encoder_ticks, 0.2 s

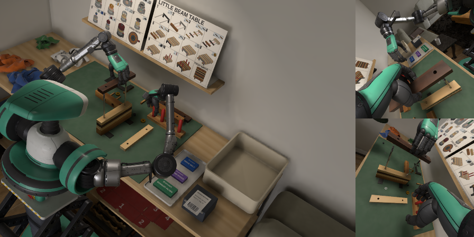R joints 100 47 -58 91 101 -86 -16, 539 -146 1090, 0 0 -100, 45 89 0, 52, tips 15 13 124, 21 80 125, 4 80 125, -13 81 122, -27 83 110. L joints 99 26 -45 73 102 -105 -39, 528 85 1134, 1 0 -100, 6 100 0, 33, tips 14 -23 124, 21 -71 126, 5 -71 125, -12 -71 121, -27 -68 109. Torso joints 192. Base. Camera -521 -910 2232, 64 37 -67, 60 -79 14
3181,2583,1392,3085,3199,1068,1860,52,15,13,124,21,80,125,4,80,125,-13,81,122,-27,83,110,3179,2340,1537,2879,3209,854,1608,33,14,-23,124,21,-71,126,5,-71,125,-12,-71,121,-27,-68,109,192,0,0,2048

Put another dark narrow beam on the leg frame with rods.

3181,2582,1392,3085,3199,1068,1861,53,15,13,124,21,81,125,4,80,125,-13,80,122,-27,83,109,3159,2331,1533,2922,3202,878,1641,18,16,-45,118,21,-58,123,5,-65,123,-12,-69,121,-27,-68,109,192,0,0,2048
